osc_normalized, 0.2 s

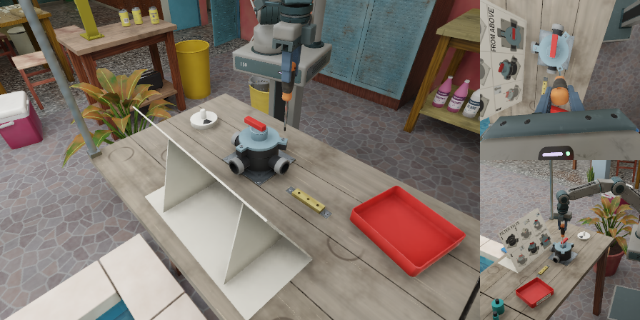R 591 342 291, -1 -1 -100, -100 -2 1, 30. Camera 1201 613 581, -63 -44 -65, -55 83 -3

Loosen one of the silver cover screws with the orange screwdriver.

[0.000, 0.000, 0.000, 0.000, 0.000, 0.000, 0.63]
